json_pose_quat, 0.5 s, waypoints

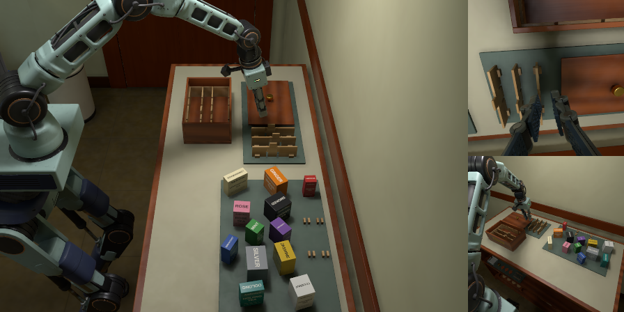R 639 265 125, 21 5 -98, -20 98 1, 19. Base. Camera 528 -906 1077, 1 71 -71, 100 -1 1
{"arm": {"position": [0.639, 0.265, 0.125], "rotation": [0.107, -0.097, 0.989, 0.013], "gripper": 0.019}, "base": [0.000, 0.000, 0.000]}

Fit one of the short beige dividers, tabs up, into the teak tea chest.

{"arm": {"position": [0.671, 0.252, 0.111], "rotation": [0.104, 0.005, 0.995, 0.000]}}
